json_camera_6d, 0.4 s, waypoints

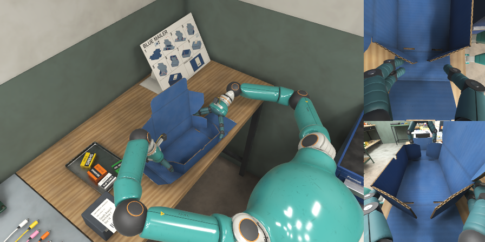R 98 30 1369, -62 76 -19, -74 -49 46, 126, tips 0 -93 134, 12 92 135, -12 87 138. L -79 168 1221, 27 46 85, 73 48 -49, 80, tips 0 49 146, 12 -48 146, -12 -48 147. Base. Camera 1053, 0 -70 -72
{"right": {"position": [0.098, 0.030, 1.369], "rotation": [-0.254, -0.428, -0.867, -0.741, -0.490, 0.459], "gripper": 0.126, "thumb": [0.000, -0.093, 0.134], "index": [0.012, 0.092, 0.135], "middle": [-0.012, 0.087, 0.138]}, "left": {"position": [-0.079, 0.168, 1.221], "rotation": [0.632, -0.748, 0.205, 0.727, 0.480, -0.491], "gripper": 0.080, "thumb": [0.000, 0.049, 0.146], "index": [0.012, -0.048, 0.146], "middle": [-0.012, -0.048, 0.147]}, "base": [0.000, 0.000, 0.000]}

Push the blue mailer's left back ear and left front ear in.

{"right": {"position": [0.098, 0.030, 1.369], "rotation": [-0.252, -0.428, -0.868, -0.741, -0.491, 0.458], "gripper": 0.126, "thumb": [0.000, -0.092, 0.134], "index": [0.012, 0.091, 0.136], "middle": [-0.012, 0.088, 0.138]}, "left": {"position": [-0.047, 0.150, 1.251], "rotation": [0.632, -0.747, 0.206, 0.727, 0.480, -0.491], "gripper": 0.080, "thumb": [0.000, 0.049, 0.146], "index": [0.012, -0.049, 0.147], "middle": [-0.012, -0.048, 0.147]}, "base": [0.000, 0.000, 0.000]}
